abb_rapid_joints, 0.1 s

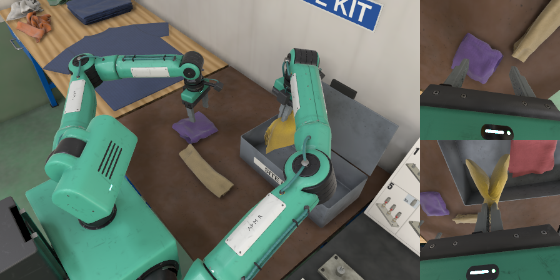R joints 110 1 -99 49 -62 96 -131, 695 43 250, -8 10 -99, -2 -99 -10, 4. L joints 104 60 -92 108 96 -93 -24, 565 324 156, 8 -1 -100, -95 -31 -8, 76. Torso joints 510. Base. Camera -7 -480 1012, 43 55 -71, 78 -63 -2
T_ROB_R: MoveAbsJ [110.3,1.1,-98.7,49.0,-62.0,95.9,-130.6], vmax, fine, tool0;
T_ROB_R: g_MoveTo 3.8;
T_ROB_L: MoveAbsJ [103.5,59.6,-92.4,107.7,95.7,-93.1,-23.9], vmax, fine, tool0;
T_ROB_L: g_MoveTo 76.0;
Set_torso [510.0];
Set_base [0.0,0.0,0.0];

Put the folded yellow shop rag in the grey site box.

T_ROB_R: MoveAbsJ [109.0,-2.1,-99.1,42.7,-63.0,96.1,-133.7], vmax, fine, tool0;
T_ROB_R: g_MoveTo 6.4;
T_ROB_L: MoveAbsJ [102.2,59.3,-92.4,102.2,95.6,-93.7,-35.1], vmax, fine, tool0;
Set_base [-0.1,0.0,0.0];
